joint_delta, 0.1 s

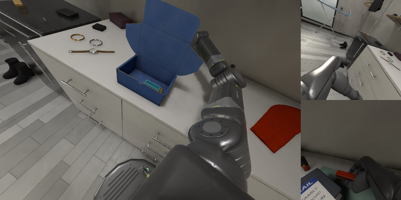R joints 57 81 -27 58 66 -42 60, 564 -785 831, 62 8 -78, 29 -95 13, 8, tips 15 29 124, 16 60 126, 6 44 67, -10 40 59, -21 40 53. L joints 26 42 10 143 58 -78 86, 465 186 847, 25 -83 -50, -92 -36 14, 96, tips 15 12 123, 21 -106 124, 4 -106 125, -13 -107 122, -28 -104 102. Torso joints 104. Base. Head -46 43. Camera 198 -61 1156, 29 -53 -80, -68 -70 21

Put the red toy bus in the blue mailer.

R409681363632633622625492t502513496i501488495m500500497r500501499l500500499 L499500500499500501499500 B500500500
